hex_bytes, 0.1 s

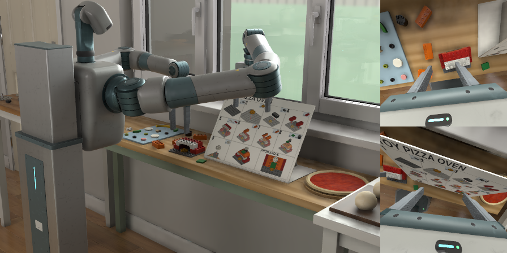R 235 449 1930, 0 100 0, 81 0 -59, 128. L -46 600 2150, 1 100 0, 69 0 -72, 75. Base. Camera 692, 0 26 96, 100 0 0

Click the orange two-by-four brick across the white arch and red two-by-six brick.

8008008008008008000007677198578088078C166F800800800
